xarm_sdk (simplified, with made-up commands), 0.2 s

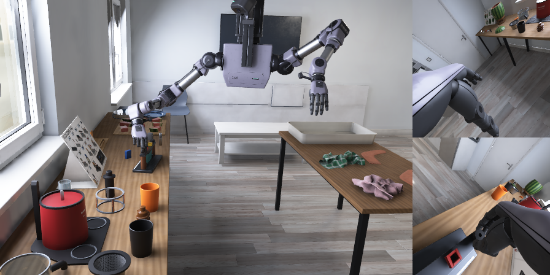R 484 -506 122, 0 1 -100, 86 51 0, 18, tips 16 29 124, 22 63 126, 5 61 125, -12 43 56, -28 40 51. L 517 347 406, 0 0 -100, -100 0 0, 96, tips 15 12 123, 26 -105 124, 5 -106 125, -16 -106 122, -40 -102 103. Base. Camera 2255 115 743, -95 -15 -28, -16 99 3
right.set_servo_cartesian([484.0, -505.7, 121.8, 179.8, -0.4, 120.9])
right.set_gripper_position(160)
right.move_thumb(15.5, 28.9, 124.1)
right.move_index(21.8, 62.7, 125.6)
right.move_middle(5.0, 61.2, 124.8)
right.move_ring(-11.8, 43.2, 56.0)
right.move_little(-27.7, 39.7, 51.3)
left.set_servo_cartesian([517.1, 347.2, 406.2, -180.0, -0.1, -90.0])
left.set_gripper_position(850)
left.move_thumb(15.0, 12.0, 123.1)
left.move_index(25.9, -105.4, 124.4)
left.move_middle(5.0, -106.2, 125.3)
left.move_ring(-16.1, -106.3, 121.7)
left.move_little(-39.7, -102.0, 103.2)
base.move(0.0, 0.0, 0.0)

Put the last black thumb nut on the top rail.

right.set_servo_cartesian([484.3, -506.0, 120.3, 178.9, -0.2, 94.8])
right.set_gripper_position(27)
right.move_thumb(16.8, 45.3, 119.2)
right.move_index(20.9, 49.0, 120.9)
right.move_middle(5.0, 54.9, 122.1)
right.move_ring(-11.7, 43.3, 56.0)
right.move_little(-27.3, 39.4, 51.4)
left.set_servo_cartesian([517.0, 347.0, 406.2, -180.0, 0.0, -90.0])
base.move(-0.2, -0.1, 0.0)
